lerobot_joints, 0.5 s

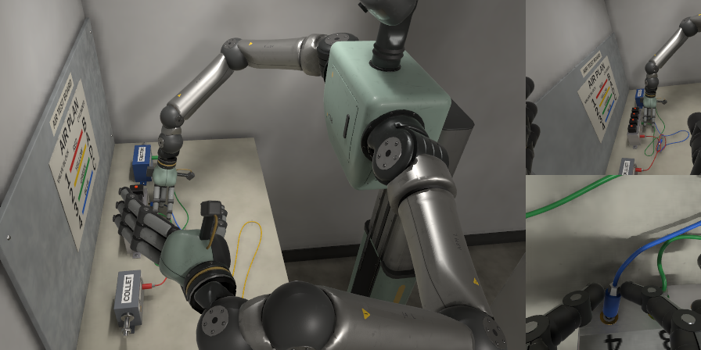R joints 74 44 -107 80 -45 -8 28, 604 -275 929, 23 12 -97, -12 99 10, 13, tips 0 -17 145, 23 77 145, 0 13 146, -23 78 145. L joints 27 79 2 93 -59 62 130, 510 359 1484, 28 -96 -10, -91 -23 -34, 126, tips 0 76 145, 23 -74 147, 0 -74 147, -23 -74 147. Torso joints 937. Base. Camera 472 839 1939, -15 -76 -63, -99 15 5
{"right_j1.pos": 74.3, "right_j2.pos": 43.9, "right_j3.pos": -107.0, "right_j4.pos": 79.8, "right_j5.pos": -45.2, "right_j6.pos": -8.2, "right_j7.pos": 27.7, "right_grip.pos": 10, "right_thumb_x.pos": 0.0, "right_thumb_y.pos": -16.9, "right_thumb_z.pos": 144.6, "right_index_x.pos": 23.0, "right_index_y.pos": 77.4, "right_index_z.pos": 145.1, "right_middle_x.pos": 0.0, "right_middle_y.pos": 13.3, "right_middle_z.pos": 146.5, "right_ring_x.pos": -23.0, "right_ring_y.pos": 77.8, "right_ring_z.pos": 144.9, "left_j1.pos": 27.4, "left_j2.pos": 79.2, "left_j3.pos": 2.2, "left_j4.pos": 93.1, "left_j5.pos": -59.4, "left_j6.pos": 62.5, "left_j7.pos": 130.3, "left_grip.pos": 100, "left_thumb_x.pos": 0.0, "left_thumb_y.pos": 75.7, "left_thumb_z.pos": 144.9, "left_index_x.pos": 23.0, "left_index_y.pos": -74.1, "left_index_z.pos": 146.5, "left_middle_x.pos": 0.0, "left_middle_y.pos": -74.1, "left_middle_z.pos": 146.5, "left_ring_x.pos": -23.0, "left_ring_y.pos": -74.1, "left_ring_z.pos": 146.5, "t1.pos": 937.2, "forward.pos": 0.0, "left.pos": 0.0, "turn_left.pos": 0.0}

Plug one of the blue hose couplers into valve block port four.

{"right_j1.pos": 74.0, "right_j2.pos": 44.2, "right_j3.pos": -107.0, "right_j4.pos": 80.1, "right_j5.pos": -44.9, "right_j6.pos": -8.4, "right_j7.pos": 27.5, "right_grip.pos": 15, "right_thumb_x.pos": 0.0, "right_thumb_y.pos": -19.1, "right_thumb_z.pos": 144.5, "right_index_x.pos": 23.0, "right_index_y.pos": 99.1, "right_index_z.pos": 132.1, "right_middle_x.pos": 0.0, "right_middle_y.pos": 17.3, "right_middle_z.pos": 146.5, "right_ring_x.pos": -23.0, "right_ring_y.pos": 99.5, "right_ring_z.pos": 131.9, "left_j1.pos": 27.4, "left_j2.pos": 79.2, "left_j3.pos": 2.1, "left_j4.pos": 93.1, "left_j5.pos": -59.4, "left_j6.pos": 62.4, "left_j7.pos": 130.3, "left_grip.pos": 100, "left_thumb_x.pos": 0.0, "left_thumb_y.pos": 75.8, "left_thumb_z.pos": 144.9, "left_index_x.pos": 23.0, "left_index_y.pos": -74.1, "left_index_z.pos": 146.5, "left_middle_x.pos": 0.0, "left_middle_y.pos": -74.1, "left_middle_z.pos": 146.5, "left_ring_x.pos": -23.0, "left_ring_y.pos": -74.1, "left_ring_z.pos": 146.5, "t1.pos": 937.2, "forward.pos": 0.1, "left.pos": 0.0, "turn_left.pos": 0.0}
